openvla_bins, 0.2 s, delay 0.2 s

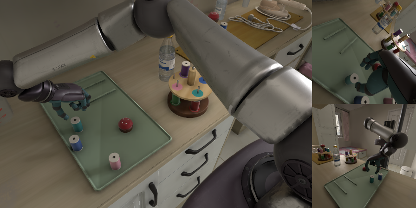R -253 21 693, -1 69 72, 68 -53 51, 43, tips 15 18 124, 24 76 126, 6 75 125, -10 40 66, -22 39 60. Base. Camera 613, 2 -69 -72

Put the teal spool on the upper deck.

128 128 128 128 128 128 114 128 128 128 128 128 128 128 128 128 128 128 128 128 128 128 128 128 128
